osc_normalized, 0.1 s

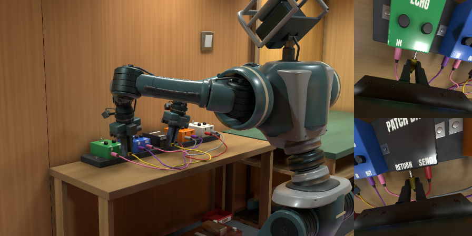R 528 22 49, 11 22 -97, 0 -98 -22, 12. L 528 240 51, 9 -16 -98, 0 -99 16, 13. Base. Camera -711 1244 465, 69 -70 -18, -71 -70 1

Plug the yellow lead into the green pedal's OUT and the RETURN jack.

[0.009, 0.000, -0.002, 0.000, 0.000, 0.000, 0.99, 0.008, 0.000, 0.000, 0.000, 0.000, 0.000, 0.99, 0.000, 0.000, 0.000]
